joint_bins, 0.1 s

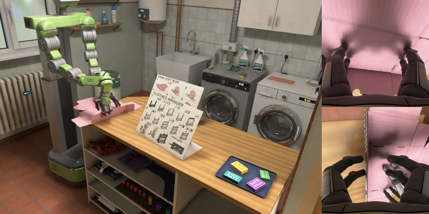R joints 1 20 44 36 63 -147 -107, 555 -191 908, -22 5 -97, -95 21 23, 49, tips 19 -32 131, 18 32 131, -18 32 131, -18 -31 132. L joints -33 7 29 72 33 -116 -27, 517 -59 869, 24 -4 -97, 14 99 -1, 126, tips 19 74 147, 18 -74 147, -18 -74 146, -18 74 147. Torso joints 752. Base. Camera 1712 -1410 1739, -44 79 -43, 86 50 4

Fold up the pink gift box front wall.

129 135 118 129 124 135 121 99 128 127 129 128 128 129 128 129 129 128 127 129 128 128 129 129 129 126 129 237 128 128 128 128 128 128 128 128 128 128 128 128 129 128 128 128
